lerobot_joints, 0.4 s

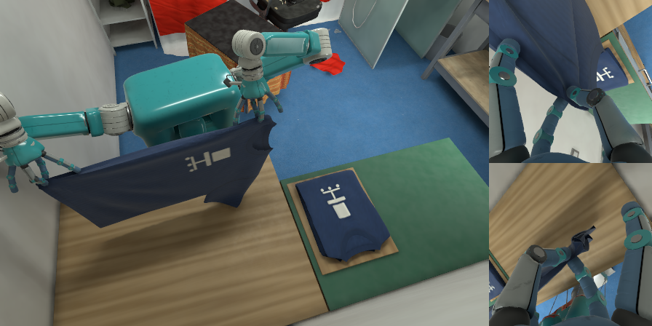R joints 125 108 -66 106 -66 116 35, 312 -455 467, 40 -3 -92, -92 5 -40, 0, tips 0 -8 121, 75 0 122, 0 4 119, -84 0 118. L joints 131 65 -65 107 -62 105 -106, 352 164 468, 40 -2 -92, -92 6 -40, 2, tips 0 3 123, 75 0 122, 0 -12 123, -75 0 122. Torso joints 372. Base. Camera 837 -105 1132, -46 21 -86, 41 91 0
{"right_j1.pos": 125.0, "right_j2.pos": 107.9, "right_j3.pos": -65.9, "right_j4.pos": 105.7, "right_j5.pos": -66.2, "right_j6.pos": 115.6, "right_j7.pos": 35.1, "right_grip.pos": 0, "right_thumb_x.pos": 0.0, "right_thumb_y.pos": -8.1, "right_thumb_z.pos": 120.7, "right_index_x.pos": 75.5, "right_index_y.pos": 0.0, "right_index_z.pos": 121.7, "right_middle_x.pos": 0.0, "right_middle_y.pos": 4.1, "right_middle_z.pos": 118.7, "right_ring_x.pos": -83.5, "right_ring_y.pos": 0.0, "right_ring_z.pos": 118.4, "left_j1.pos": 131.2, "left_j2.pos": 65.0, "left_j3.pos": -64.9, "left_j4.pos": 107.0, "left_j5.pos": -62.2, "left_j6.pos": 104.6, "left_j7.pos": -105.9, "left_grip.pos": 1, "left_thumb_x.pos": 0.0, "left_thumb_y.pos": 2.8, "left_thumb_z.pos": 122.6, "left_index_x.pos": 75.2, "left_index_y.pos": 0.0, "left_index_z.pos": 121.7, "left_middle_x.pos": 0.0, "left_middle_y.pos": -12.1, "left_middle_z.pos": 123.4, "left_ring_x.pos": -75.5, "left_ring_y.pos": 0.0, "left_ring_z.pos": 121.9, "t1.pos": 371.6, "forward.pos": 0.0, "left.pos": 0.0, "turn_left.pos": 0.0}

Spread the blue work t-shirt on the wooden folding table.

{"right_j1.pos": 159.0, "right_j2.pos": 104.5, "right_j3.pos": -98.2, "right_j4.pos": 102.1, "right_j5.pos": -66.6, "right_j6.pos": 115.5, "right_j7.pos": 35.2, "right_grip.pos": 0, "right_thumb_x.pos": 0.0, "right_thumb_y.pos": 17.8, "right_thumb_z.pos": 98.8, "right_index_x.pos": 75.8, "right_index_y.pos": 0.0, "right_index_z.pos": 122.0, "right_middle_x.pos": 0.0, "right_middle_y.pos": -27.5, "right_middle_z.pos": 87.4, "right_ring_x.pos": -83.6, "right_ring_y.pos": 0.0, "right_ring_z.pos": 118.4, "left_j1.pos": 136.4, "left_j2.pos": 66.3, "left_j3.pos": -68.5, "left_j4.pos": 103.2, "left_j5.pos": -61.5, "left_j6.pos": 105.3, "left_j7.pos": -110.1, "left_grip.pos": 0, "left_thumb_x.pos": 0.0, "left_thumb_y.pos": -26.7, "left_thumb_z.pos": 94.4, "left_index_x.pos": 75.1, "left_index_y.pos": 0.0, "left_index_z.pos": 121.8, "left_middle_x.pos": 0.0, "left_middle_y.pos": 30.1, "left_middle_z.pos": 81.3, "left_ring_x.pos": -75.6, "left_ring_y.pos": 0.0, "left_ring_z.pos": 121.7, "t1.pos": 371.4, "forward.pos": 0.0, "left.pos": 0.0, "turn_left.pos": 0.0}
